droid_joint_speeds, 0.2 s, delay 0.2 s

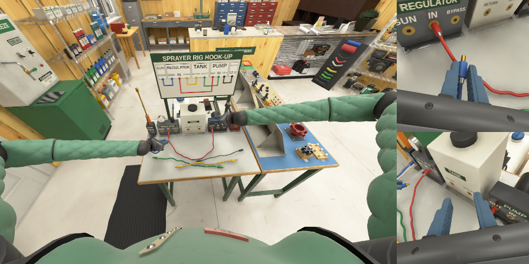R joints 87 50 -118 110 10 -13 -107, 789 -121 230, 54 64 -54, 77 -64 0, 34. L joints 66 57 -109 111 -8 -27 -94, 721 219 88, 67 -44 -60, -55 -84 0, 14. Torso joints 929. Base. Head -1 48. Camera 143 -1 836, 66 -2 -75, -2 -100 0

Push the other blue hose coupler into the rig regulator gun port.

[0.00, 0.00, 0.00, 0.00, 0.00, 0.00, 0.00, 0.69, -0.14, -0.07, 0.18, 0.02, 0.07, -0.66, 0.30, 1.00, 0.000, 0.000, 0.000, 0.00, 0.00, 0.00]
